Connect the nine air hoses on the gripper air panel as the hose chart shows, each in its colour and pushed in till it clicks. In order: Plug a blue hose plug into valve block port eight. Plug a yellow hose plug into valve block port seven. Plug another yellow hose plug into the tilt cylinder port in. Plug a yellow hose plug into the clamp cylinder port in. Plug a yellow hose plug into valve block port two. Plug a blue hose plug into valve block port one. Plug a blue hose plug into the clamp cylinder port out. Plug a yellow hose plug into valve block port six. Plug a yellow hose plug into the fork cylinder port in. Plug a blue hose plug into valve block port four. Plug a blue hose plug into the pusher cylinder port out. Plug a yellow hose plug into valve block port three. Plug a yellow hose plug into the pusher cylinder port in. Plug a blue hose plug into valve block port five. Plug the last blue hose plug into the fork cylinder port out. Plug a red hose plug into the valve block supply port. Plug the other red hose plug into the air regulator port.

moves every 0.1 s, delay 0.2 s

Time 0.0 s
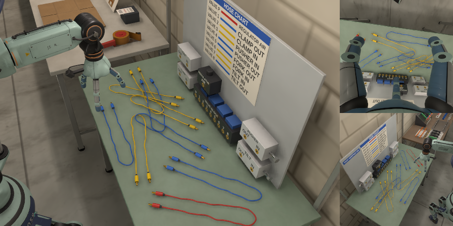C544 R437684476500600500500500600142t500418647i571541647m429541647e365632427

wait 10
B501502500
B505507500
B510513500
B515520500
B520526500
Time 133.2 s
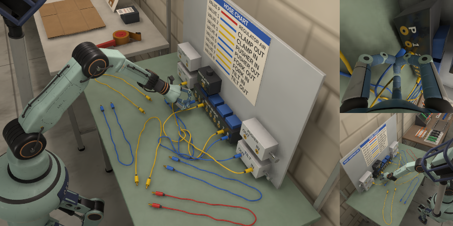C544 R521764549574566511557446438001t500490634i505503630m492507634e427665496

R502500502
R504502499
R505502498
R504502498
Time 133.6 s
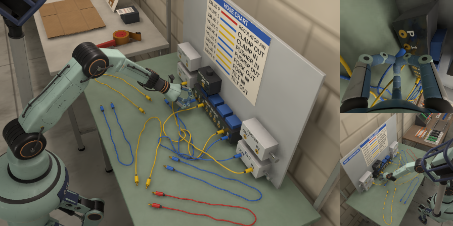C544 R522763550575565511557446438001t500490634i505503630m492507634e427666497

R504503498
R504503499
R504501500m508494494
R503500501m507494494
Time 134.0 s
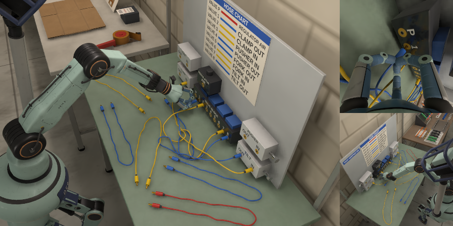C544 R523764549575565511557446438001t500490634i505503630m491507634e428667497

R503498502
R503498502500500499500i496498498m508494494
Rt500507495i496497497m509493493
Ri495497497
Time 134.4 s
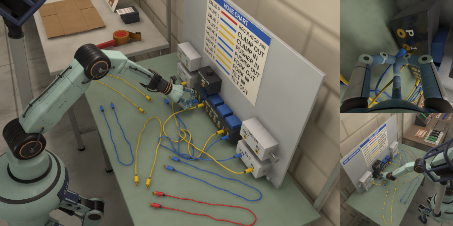C544 R524764549575566511557446438001t500490634i505503630m491506634e428667497

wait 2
R505498502t500508494i494496496m511493491
R507497504t500510493i493495494m512492489
R508498504501500499500m513492489
R508498504i492495494
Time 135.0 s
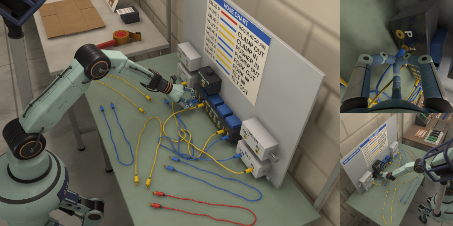C544 R525763550575565511556445438001t500490634i504503630m491506634e428668497

R509499503
R510499503
R511500504
R509501503
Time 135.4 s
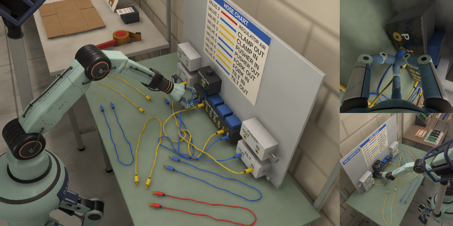C544 R526763551575565512556445438001t500490634i503502629m490506634e429669498

hold
R509500503
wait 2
R504500501t500510494i495497497m513493491
R501500500t500503497i502501500m506497495
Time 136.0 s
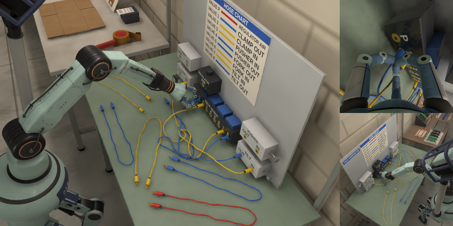C544 R527763551575565512556445438001t500489633i503502629m490505634e430670498

R500500499t500496498i509505502m498502498
R499500499t500494499i511506503m495503499
R497498499t500493500m494504500
R495495499t500496501m495503501
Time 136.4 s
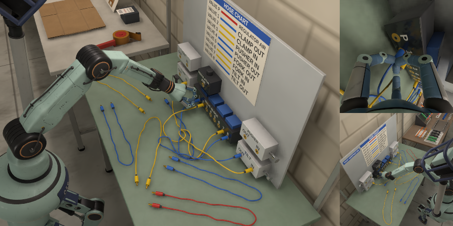C544 R527763551576564512556445438003t500488633i505503630m490505633e429669498

R493489497t500499500m498501500
R490483496t500495500i505503500m495502500
R485475495501499500500t500493500i507504500m494503500
R480468494503497500500
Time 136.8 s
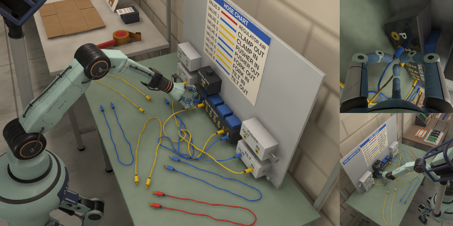C544 R525761550576564512556445438018t500482633i514508632m485509633e428666497

R474466495508493502500
R470467498515490505500
R470475501518488511500
R475485505517487516500
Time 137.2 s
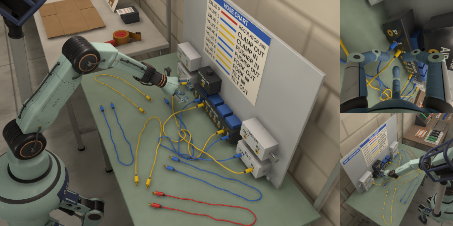C544 R517748548575564520560449438032t500476633i520512632m479512633e420654489

R484492507512490514500
R491499504505494510500
R494503502501496508500e502500498
R496502502500497508500
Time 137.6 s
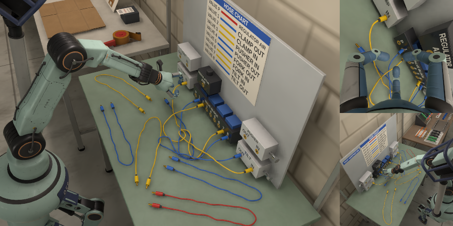C544 R506740550558568545576475440033t500475633i521512632m479512633e414646479

R493503500500498508500
R495496501501498506500
R494504506499497510500
R490507510494496516500
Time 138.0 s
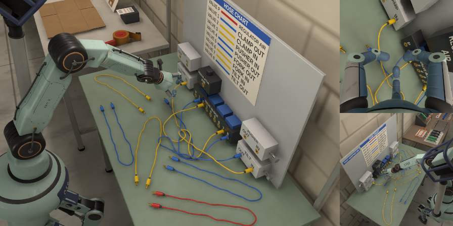C544 R503740551548573549581484443033t500475633i521512632m479512633e415646479

R487511511488497518500
R488515511484499516500
R489520511481502512500
R490525511479504508500
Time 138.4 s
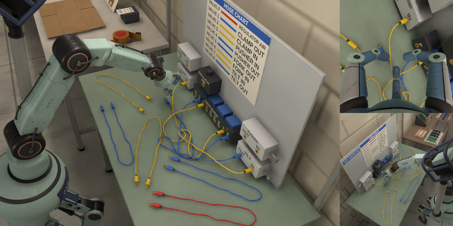C544 R498744555530585544585496448033t500475633i521512632m479512633e418649482

R492527510482504505500
R494530508486503503500
R496527505491502502500
R498521503496501502500
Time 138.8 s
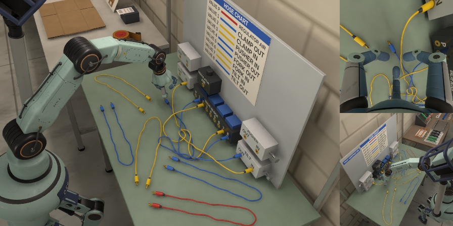C544 R494754558519597517584493446033t500475633i521512632m479512633e423659494

R499515502
R500509500499500501500
R500505500
hold
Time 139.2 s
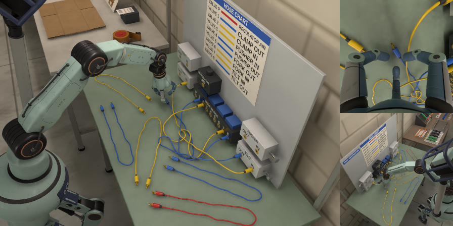C544 R492764560516598508583491445033t500475633i521512632m479512633e425666500

hold
hold
R499501500
R499503501501501500500
R500505502501502500500
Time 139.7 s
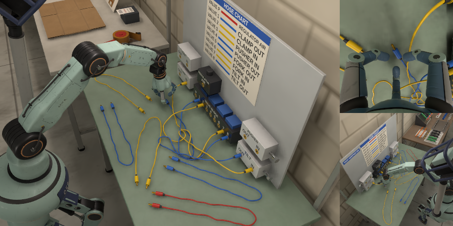C544 R492765560516599507583491445033t500475633i521512632m479512633e426667500

R500506502
R500505502500501500500
R500505501
R501506501
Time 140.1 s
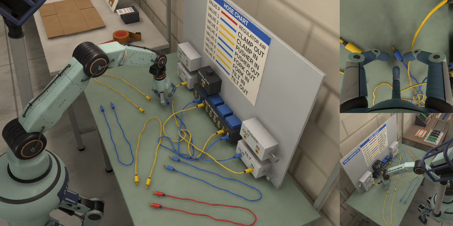C544 R492767560516598508582491443033t500475633i521512632m479512633e426668501

R502506501
R502506501
R501505500
R501505500
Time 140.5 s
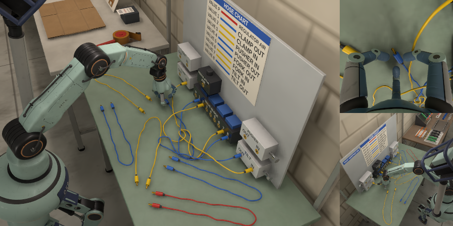C544 R493769561516598508582491443033t500475633i521512632m479512633e427669502

R501506500
R500506500
R500506500
R500506500
